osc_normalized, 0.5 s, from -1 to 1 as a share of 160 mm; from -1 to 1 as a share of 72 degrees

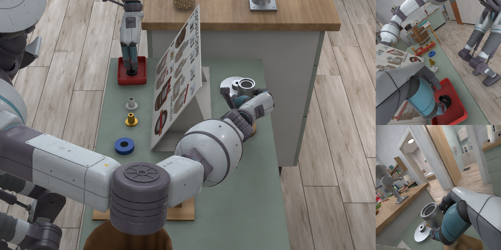R 800 80 898, -17 86 -49, 98 20 2, 41, tips 24 26 153, 30 87 154, 6 88 154. L 442 387 822, 1 -1 -100, 0 100 -1, 40, tips 22 -28 153, 30 -89 154, 6 -87 154. Base. Camera 535 -1176 2013, 5 72 -70, 100 -7 0

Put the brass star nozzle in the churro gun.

[0.000, 0.000, 0.000, 0.000, 0.000, 0.000, 0.56, 0.000, 0.000, 0.000, 0.000, 0.000, 0.000, 0.000, 0.000, 0.000, -0.007, -0.589, 0.148, 0.003, 0.000, -0.217, 0.12, 0.000, 0.017, 0.000, 0.000, -0.010, 0.000, 0.001, -0.016, 0.000, 0.000, 0.000, 0.000]
